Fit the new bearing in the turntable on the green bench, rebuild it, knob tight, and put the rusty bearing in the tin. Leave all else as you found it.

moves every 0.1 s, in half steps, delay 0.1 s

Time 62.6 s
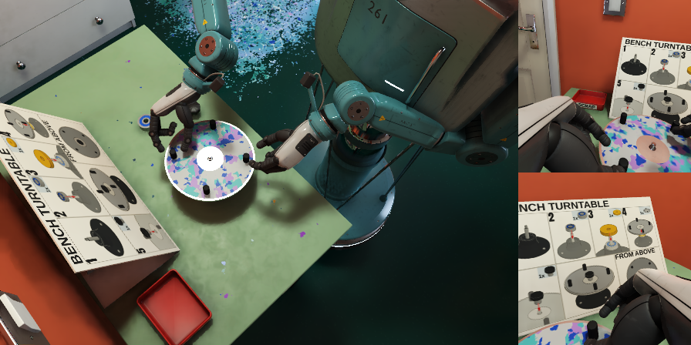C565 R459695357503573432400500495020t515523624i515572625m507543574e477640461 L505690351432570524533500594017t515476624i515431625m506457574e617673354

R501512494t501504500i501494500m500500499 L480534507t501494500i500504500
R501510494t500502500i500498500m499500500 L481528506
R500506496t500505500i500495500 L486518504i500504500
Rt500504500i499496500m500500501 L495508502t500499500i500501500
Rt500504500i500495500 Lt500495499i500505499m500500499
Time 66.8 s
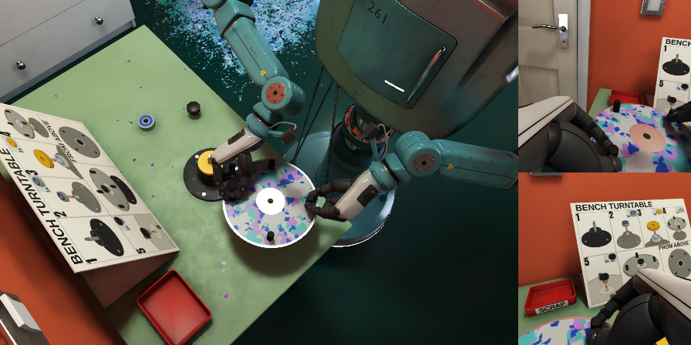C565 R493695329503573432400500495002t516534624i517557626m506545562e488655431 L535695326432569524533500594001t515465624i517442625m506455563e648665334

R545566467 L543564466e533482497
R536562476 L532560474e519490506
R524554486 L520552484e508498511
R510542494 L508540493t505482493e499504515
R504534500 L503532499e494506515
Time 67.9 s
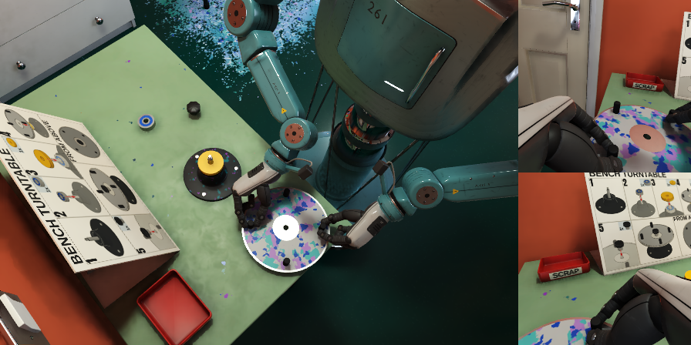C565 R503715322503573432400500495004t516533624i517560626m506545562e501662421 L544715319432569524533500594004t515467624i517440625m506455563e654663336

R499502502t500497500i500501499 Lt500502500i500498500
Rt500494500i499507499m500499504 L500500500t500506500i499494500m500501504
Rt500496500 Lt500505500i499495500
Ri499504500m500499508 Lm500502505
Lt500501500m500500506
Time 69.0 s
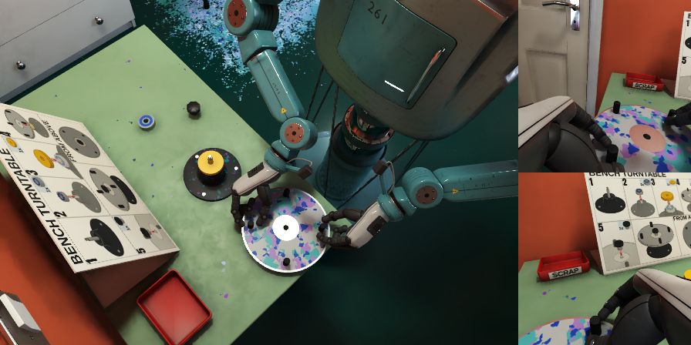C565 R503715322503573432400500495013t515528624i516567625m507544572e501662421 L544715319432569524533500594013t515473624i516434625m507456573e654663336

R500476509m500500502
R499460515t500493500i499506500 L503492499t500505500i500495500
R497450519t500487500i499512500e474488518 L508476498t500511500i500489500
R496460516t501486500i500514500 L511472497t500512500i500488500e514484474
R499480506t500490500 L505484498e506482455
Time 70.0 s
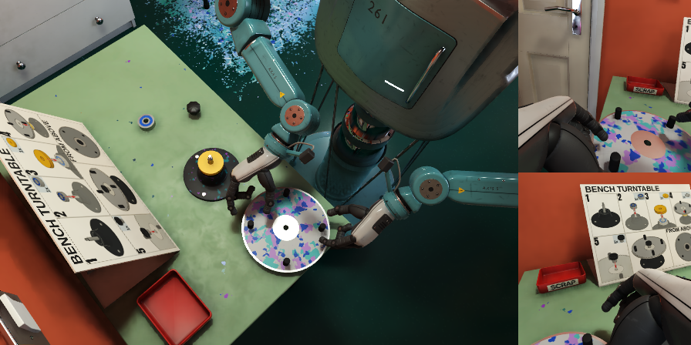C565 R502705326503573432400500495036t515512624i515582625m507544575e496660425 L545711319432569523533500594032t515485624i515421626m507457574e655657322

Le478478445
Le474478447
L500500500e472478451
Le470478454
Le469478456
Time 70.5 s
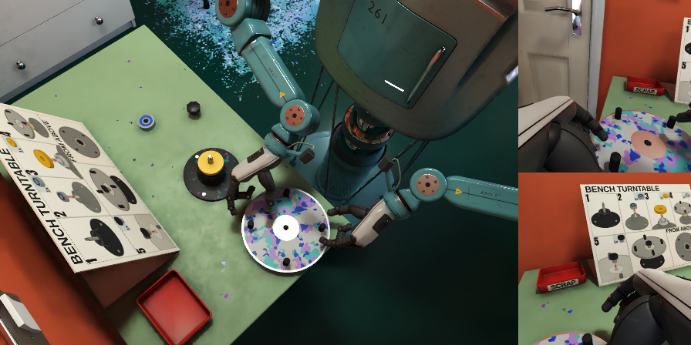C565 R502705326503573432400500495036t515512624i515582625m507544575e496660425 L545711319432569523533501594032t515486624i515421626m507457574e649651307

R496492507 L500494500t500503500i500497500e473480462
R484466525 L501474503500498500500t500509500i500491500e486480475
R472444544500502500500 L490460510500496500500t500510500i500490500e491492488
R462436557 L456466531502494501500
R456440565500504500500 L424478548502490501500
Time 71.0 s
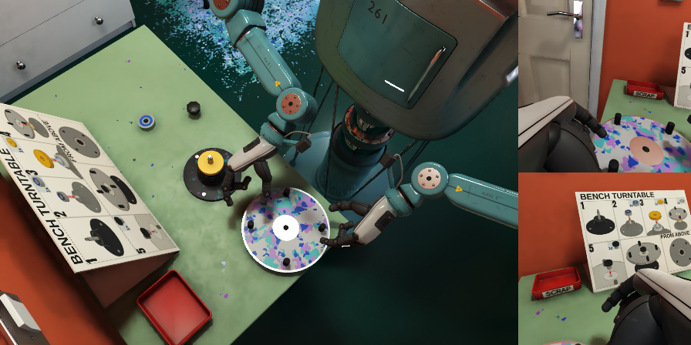C565 R499699331503573432400500495036t515512624i515582625m507544575e492658430 L545706319431569522531501595043t515493625i515413626m507457574e643647299

R452454572498504499500e458468573 L411484554500488500500
R448470579e462462582 L411486554500486500500e408558548
R445484584497502501500e469456590 L411484556500486500500e403550552
R445496584499504502500e477454590 L411484556499488502500e404542560
R444500586500504500500e482448588 L411484556499488502500e404534564
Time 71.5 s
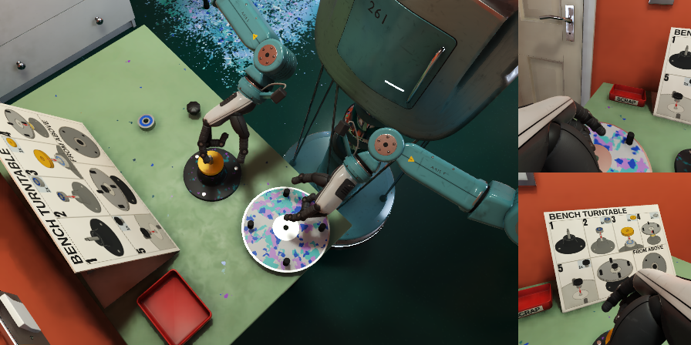C565 R486688351501572431400500498036t515512624i515582625m507544575e482649451 L523702332429569515521500598048t515496624i515410626m507457574e622661310

R443500585498504499500e486442588 L411486554500486500500e404524569
R444500586e491436584 L411484554502486501500e404514573
R443500585498502499500e495432577 L414484554501488503500e408504573
R444500586500504500500e499430572 L421486550499490502500e416496566
R446500582e502432563 L433488544500490500500e421484549
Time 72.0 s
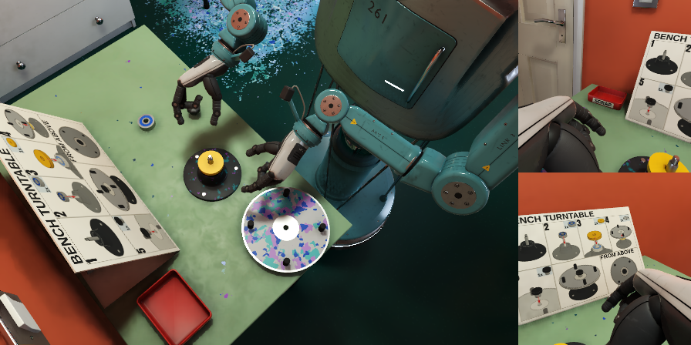C565 R471688373499571430400500501036t515512624i515582625m507544575e478633473 L499698347427568507509500600048t515496624i515410626m507457574e597667329

R453500575498502499500e506436551 L452490531e436478527
R458500561498502499500 L470494518500496500500e456480510
R472500544499502502500 L487498507e478488502
R480500528
L500500500
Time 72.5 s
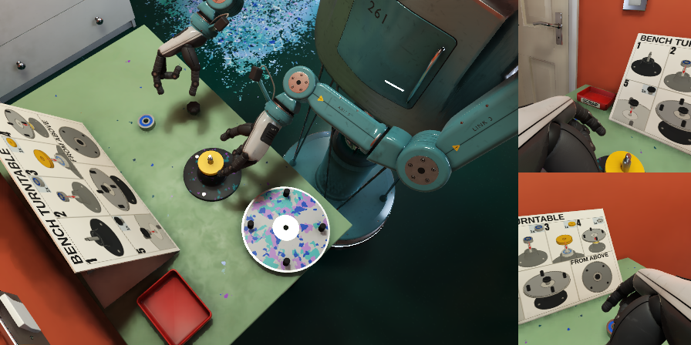C565 R459688391498571429400500503036t515512624i515582625m507544575e479618485 L487696354426568502504500600048t515496624i515410626m507457574e582663336

R498500504
hold
R500500500
L498504499
L489520499
L482532499
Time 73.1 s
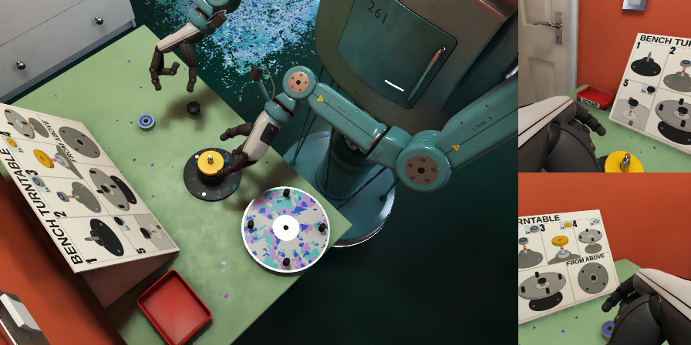C565 R458688393497571429400500503036t515512624i515582625m507544575e480617486 L487696354426568503504500600048t515496624i515410626m507457574e582662336

L479538500
L478536499t500497500i500503500
L479530500t500495500i500504500
L484520500
L493510501
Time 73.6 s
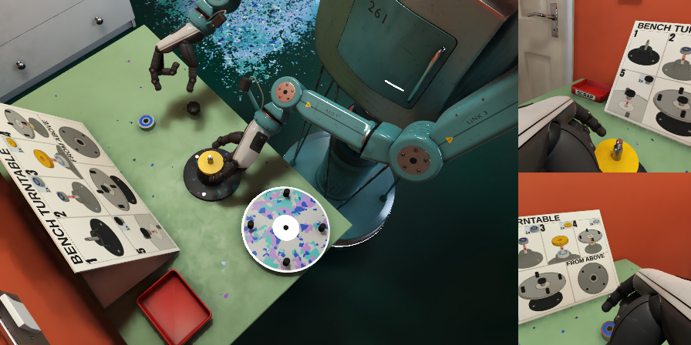C565 R458688393497571429400500503036t515512624i515582625m507544575e480617486 L482705353426568503504500600044t515494624i515413626m507457574e579662341

Lt500501500i500499500
Lt500498500i500502500
Lt500492500i501508500m500500498
Lt500498500i500502500m500500501
Lt500501500i500504500
Lt500497500i500504500m500500501
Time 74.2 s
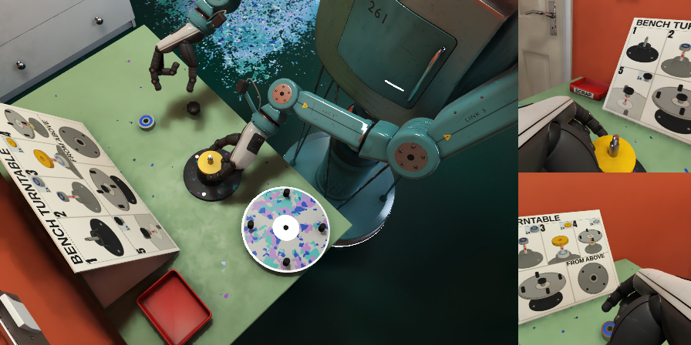C565 R458688393497571429400500503036t515512624i515582625m507544575e480617486 L481706354426568503504500600037t515489625i515417626m507457574e578661342

Lt501489499i501512499m500500497
Lt501481498i502517498
Li501517497m500500497
Lt501480497i501519496m500500497
Lm500500497
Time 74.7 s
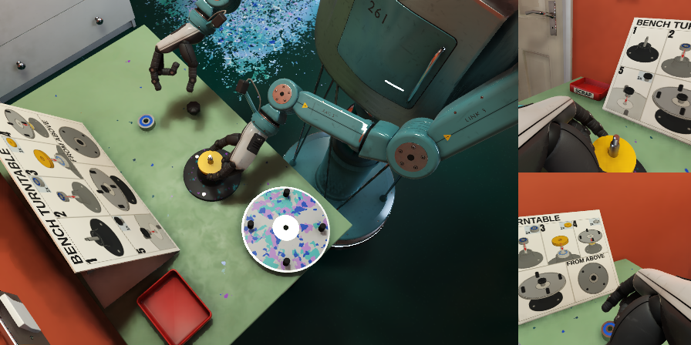C565 R458688393497571429400500503036t515512624i515582625m507544575e480617486 L481706354426568503504500600034t515488624i515421625m507457571e578661342

Li502518497m500500497
Lm500500497
L500496500
L498482499m500500497
L498468499e495494484
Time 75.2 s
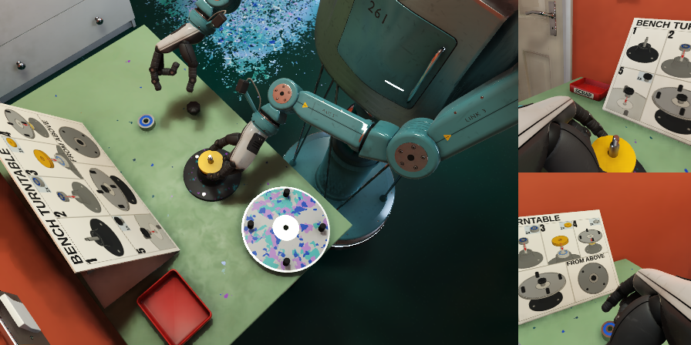C565 R458688393497571429400500503036t515512624i515582625m507544575e480617486 L481706354427568503504500600033t516487624i515421625m507457566e578661341

L500462500e489488474
L500460500m500499498e487486473
L500456500e489488478
R503502495500502500500 L505456496500502500500
R514506483500504500500 L520464484500506500500
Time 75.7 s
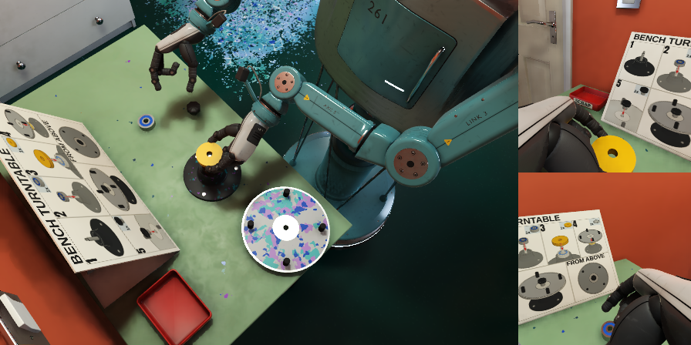C565 R458688393497571429400500504036t515512624i515582625m507544575e480617486 L481695353426568503504500600034t516487624i515421625m507456563e576659336

R526510464501506498500 L540476465500512500500
R542516443501508498500 L564496444500520500500
R553520427500510500500 L583510431500524500500
R560524419502512501500e508598422 L590518426500526500500
R560526419502512501500e515594413 L587524427502526501500
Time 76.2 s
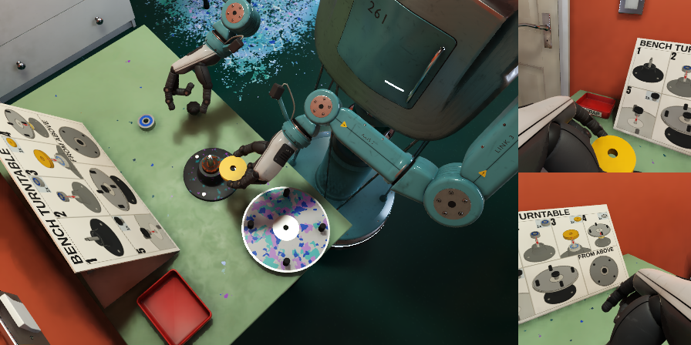C565 R468692379493571430401500511036t515512624i515582625m507544575e480631478 L496692341428568514519500598034t516487624i515421625m507456563e591660318

R558524422500512500500e522584412 L586532426502526501500
R550520434500510500500 L584534429500526500500
R536514451500508500500 L576532439500524500500
R523510469 L562528449500518500500e572460459
R510504485500502500500 L543520462500512500500e547468473
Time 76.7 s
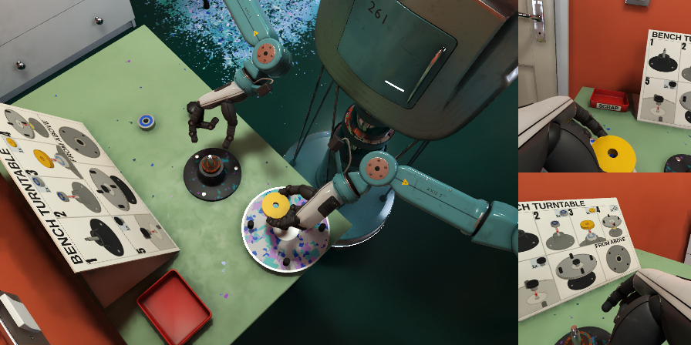C565 R480697362486571431402500520036t515512624i515582625m507544575e485651458 L518700324433567530541500591034t516487624i515421625m507456563e619652298

L527512476500508500500
L513506489500504500500
hold
hold
R499516493
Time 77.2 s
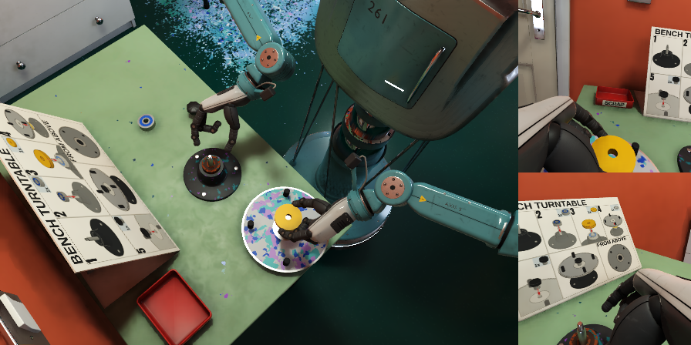C565 R481698361486571431402500520036t515512624i515582625m507544575e487653455 L523702320434567534546500589034t516487624i515421625m507456563e627647294

R497532485 L500500500
R495540479
R495538479t501504500i500497500
R497532480t500503500i500498500
R497524485t501509500i501492500m500500498e502506480
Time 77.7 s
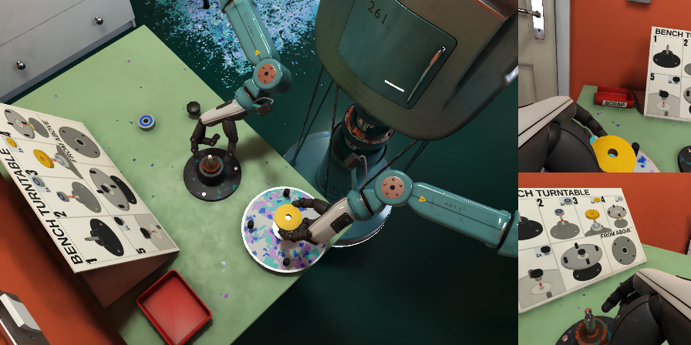C565 R480706357486571431402500520034t515513624i515580625m507544575e489656452 L523702320434567534546500589034t516487624i515421625m507456563e627647294

R499512490t500500501i500499500m499500500
Rt500507499i500493499m500500499
R500500500t499499500i499501500m500500501 Lt500480497m500499500
Rt500502500i500498500
Rt500499500i500497500
Ri500496500
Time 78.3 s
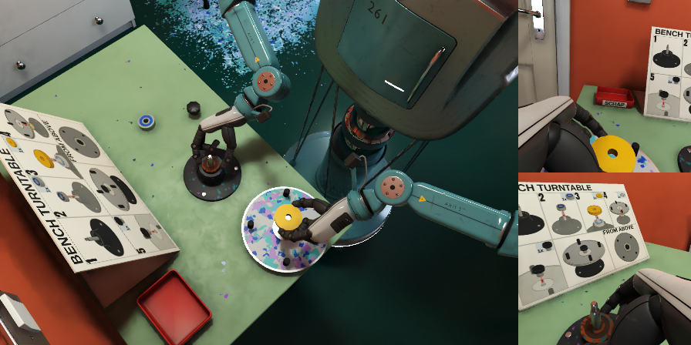C565 R479708355486571431402500520026t515518624i515575625m506544574e489657449 L523702320434567534546500589034t515487624i515421625m507455563e627647294

Ri500496500
Rt500504500i500498500
Rt501512498i501491498m500500497
Rt501518497i502485497
Rt501517497i502483496m500500497
Rt501518496i502481495m500500497
Rt501519496m500500497
Rm500500497
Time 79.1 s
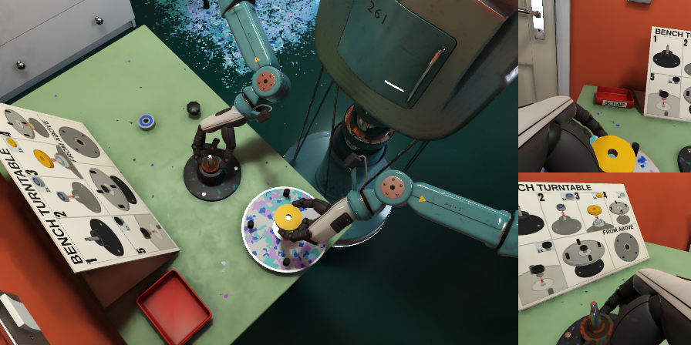C565 R479708355486571431402500520022t515521624i515572625m506544569e489657449 L523702320434567534546500589034t515487624i515421625m507455563e627647294

Rm500500497
hold
R500498500m500500497
R500484500
R500468500m500500497
R500454500
R500454500
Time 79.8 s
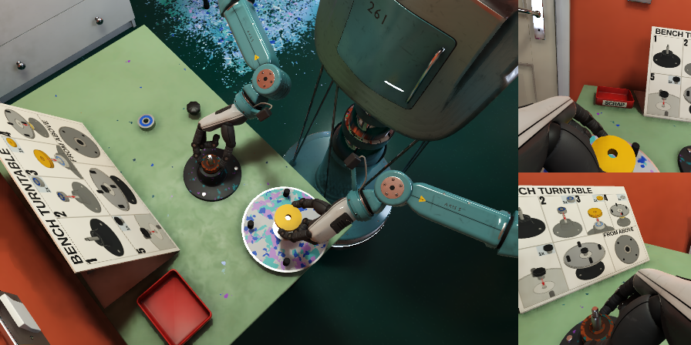C565 R479705355486571431402500520021t515521624i515571625m506544564e489656449 L523702320434567534546500589034t515487624i515421625m507455563e627647294

R498450499i502483496m500501499
R498450499e484484500
R499450502e483484498
R499452502e485486499
R495450504
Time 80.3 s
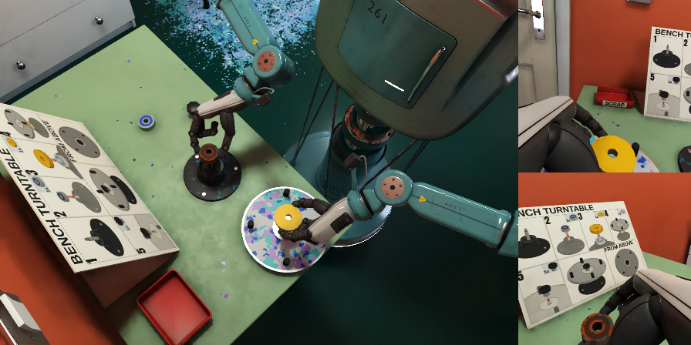C565 R479692355486572432402500520022t515521624i515571625m506545563e485653450 L523702320434567534546500589034t515487624i515421625m507455563e627647294

R491446509
R484438521500504500500
R484436537500506500500
R495456563500510500500e488472543
R510480587500514500500e498476558
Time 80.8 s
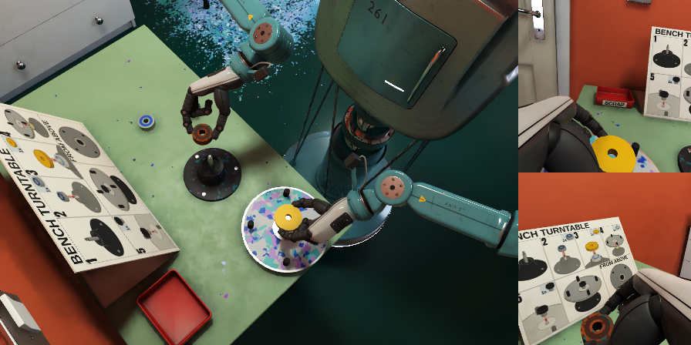C565 R476677360484572432403500522022t515521624i515571625m506545563e481648454 L523702320434567534546500589034t515487624i515421625m507455563e627647294

R519500599500516500500e509482568
R524514599500516500500e518486569
R525542584500514500500e532498563
R524568565500512500500e551516557
R521590541e556528539
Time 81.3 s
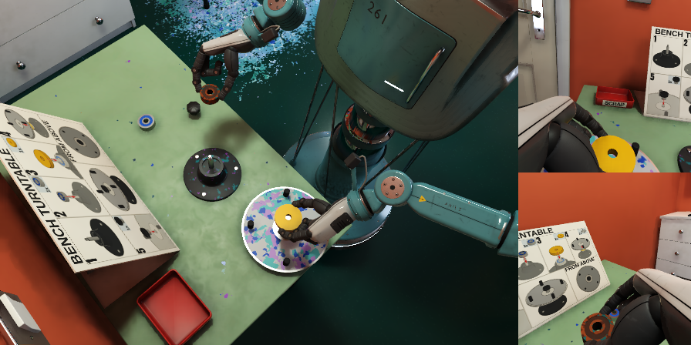C565 R481678384476571434406500535022t515521624i515571625m506545563e484643470 L523702320434567534546500589034t515487624i515421625m507455563e627647294

R518600521500504500500e546532516
R516604509e533532497
R515602506
R513588505e540532494
R512572504e547530501
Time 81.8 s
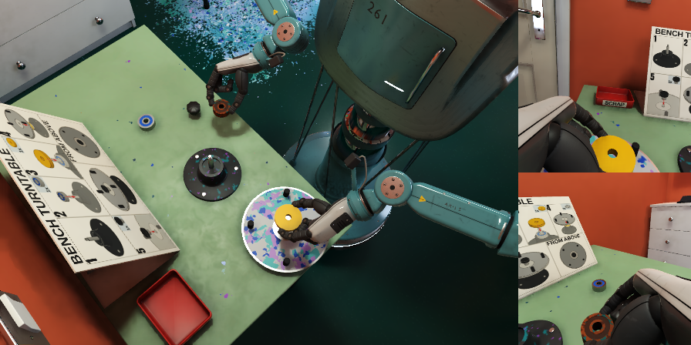C565 R485704390473571435408500538022t515521624i515571625m506545563e495651475 L523702320434567534546500589034t515487624i515421625m507455563e627647294

R508552502e546524504
R504538502e538518502
R501530503e527514501
R499524502t501514497i502487497e521512500
R500514500t500505499i500496499
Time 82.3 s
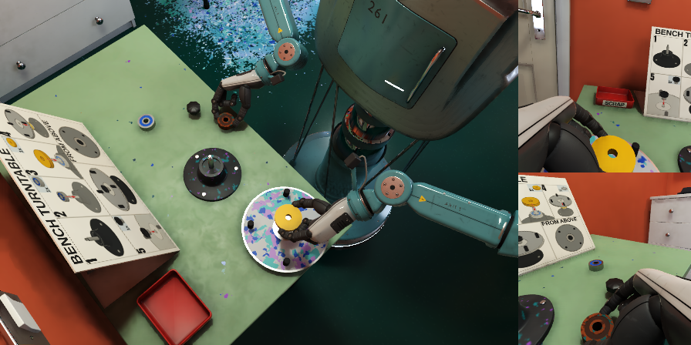C565 R487718390473571435408500538022t515521624i515571625m506545563e506657475 L523702320434567534546500589034t515487624i515421625m507455563e627647294

Rt500499500i500501500
Rt500498500i500501500
Rt500498500i500501500
R500500500t500498500i500502500
Rt500494500i500505500m500500502
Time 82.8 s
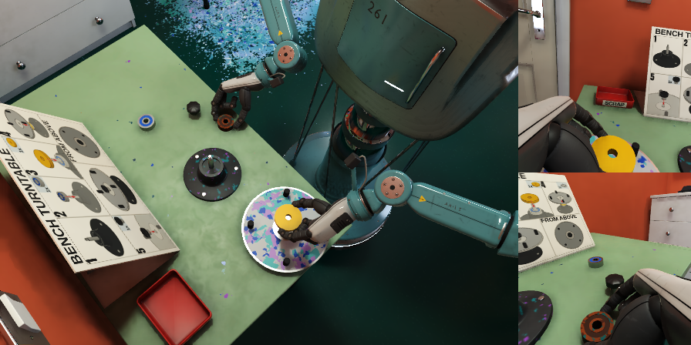C565 R487720390473571435408500538025t515519624i515574625m506545563e507658475 L523702320434567534546500589034t515487624i515421625m507455563e627647294

Ri500506500m500499506
Ri500504500
Rm500500506
Rm500500506
hold
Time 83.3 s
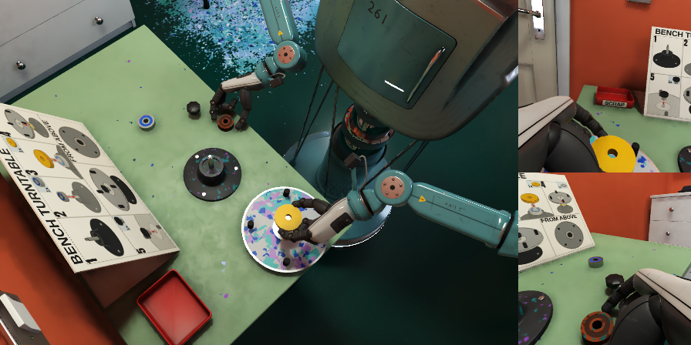C565 R487720390473571435408500538033t515514624i515580625m506544569e507658475 L523702320434567534546500589034t515487624i515421625m507455563e627647294

Rm500500503
hold
hold
R502484505
R503466511500502500500t500499500i500502500
R499454515
